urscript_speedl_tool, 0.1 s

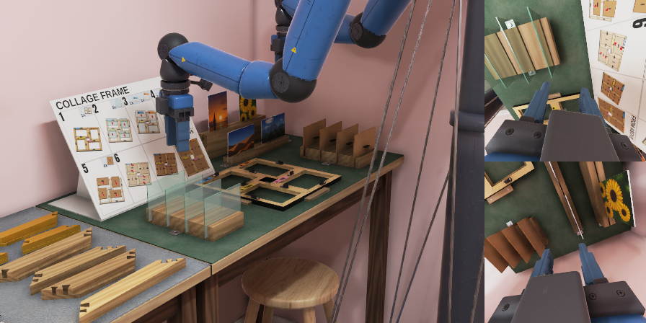R 131 390 2104, 0 100 -1, -63 1 77, 46. L -158 457 1609, 0 100 1, -48 -1 88, 51. Base. Camera 614, 0 30 95, 100 1 0

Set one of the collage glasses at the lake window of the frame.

speedl(in_tool([0.009, 0.080, -0.007, -0.03, -0.02, -0.59]), a=5) # right
rq_move(129) # right
speedl(in_tool([0.092, -0.087, 0.066, 0.06, 0.04, -0.97]), a=5) # left
rq_move(130) # left
set_base([0.000, 0.000, 0.00])
